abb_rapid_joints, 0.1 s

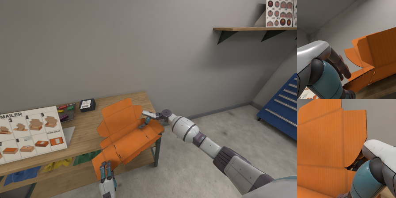R joints 40 33 -36 79 121 -47 -45, 696 -71 881, -13 80 -58, 74 47 48, 56, tips 21 18 153, 30 94 155, 6 95 154. L joints -12 21 -30 106 -129 -58 137, 443 146 841, 97 7 -21, -20 -12 -97, 32, tips 22 -28 154, 29 -78 155, 6 -84 155. Torso joints 540. Base. Head -15 37. Camera 149 -22 1532, 77 -21 -60, -26 -97 0
T_ROB_R: MoveAbsJ [40.0,33.2,-36.1,79.0,121.4,-47.5,-44.6], vmax, fine, tool0;
T_ROB_R: g_MoveTo 55.9;
T_ROB_R: Set_thumb [20.6,18.0,153.1];
T_ROB_R: Set_index [29.7,94.0,154.6];
T_ROB_R: Set_middle [5.9,94.5,154.3];
T_ROB_L: MoveAbsJ [-12.4,21.3,-29.5,106.5,-129.2,-58.3,136.6], vmax, fine, tool0;
T_ROB_L: g_MoveTo 32.4;
T_ROB_L: Set_thumb [21.5,-28.2,153.7];
T_ROB_L: Set_index [29.4,-78.3,155.0];
T_ROB_L: Set_middle [5.7,-83.6,154.6];
Set_torso [539.9];
Set_base [0.0,0.0,0.0];
Set_head [-15.1,36.9];

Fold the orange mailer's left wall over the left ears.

T_ROB_R: MoveAbsJ [39.9,33.0,-35.9,78.7,121.3,-47.5,-45.6], vmax, fine, tool0;
T_ROB_R: g_MoveTo 61.2;
T_ROB_R: Set_thumb [13.0,13.5,153.1];
T_ROB_R: Set_index [29.7,94.9,155.5];
T_ROB_R: Set_middle [6.0,94.6,154.2];
T_ROB_L: MoveAbsJ [-11.9,21.9,-31.5,105.3,-133.2,-61.2,136.7], vmax, fine, tool0;
T_ROB_L: g_MoveTo 22.1;
T_ROB_L: Set_thumb [21.5,-34.1,153.7];
T_ROB_L: Set_index [29.4,-72.3,155.0];
T_ROB_L: Set_middle [5.7,-78.6,154.6];
Set_base [0.0,-0.2,0.0];
